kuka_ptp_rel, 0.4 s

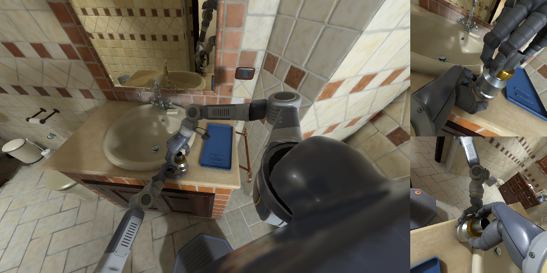R joints 51 83 -103 87 119 -58 -69, 455 -151 124, 0 0 -100, -4 100 0, 56, tips 15 11 125, 24 82 126, 6 82 126, -10 40 66, -21 39 60. L joints 27 18 -72 76 57 -21 26, 458 -138 28, -11 -86 -50, -99 13 0, 33, tips 15 -14 124, 15 -79 125, 6 -45 63, -10 -42 56, -22 -41 51. Torso joints 709. Base. Head -35 48. Camera 98 -47 670, 55 -38 -75, -57 -82 0

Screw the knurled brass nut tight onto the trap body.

R: PTP_REL {A1 -18.89, A2 0.05, A3 2.21, A4 -20.25, A5 1.81, A6 -31.68, A7 -42.30}
R: GRIP(55.8)
L: PTP_REL {A1 0.12, A2 -0.21, A3 0.05, A4 0.26, A5 -0.41, A6 -0.15, A7 0.16}
L: GRIP(17.1)
